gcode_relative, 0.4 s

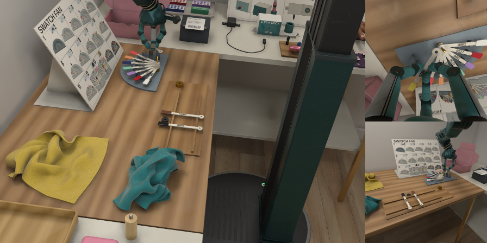R 438 -198 81, 0 0 -100, 70 71 0, 11, tips 0 -15 153, 12 7 152, -12 7 152. Base. Camera 196 1151 766, 6 -80 -60, -99 -13 7

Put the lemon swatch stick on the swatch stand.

G91 G1 X1.0 Y-0.9 Z-2.0 A-0.2 B0.0 C-0.9 S0.0
M100 (index) 1.3 -0.8 0.5
M100 (middle) -1.0 -0.5 0.2
